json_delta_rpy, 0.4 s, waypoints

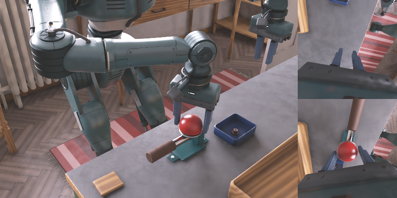R 483 -80 90, 0 0 -100, -90 -44 0, 66. L 442 261 154, 0 0 -100, -100 0 0, 30. Base. Camera 896 -541 586, -65 51 -57, 62 79 0

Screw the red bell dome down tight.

{"right": {"position": {"x": 0.2, "y": 0.0, "z": 0.0}, "rotation": {"roll": 0.0, "pitch": 0.0, "yaw": 51.2}}, "left": {"position": {"x": 0.2, "y": 0.2, "z": -0.1}}, "base": {"forward": 0.0, "left": -0.1, "turn_left": 0.0}}
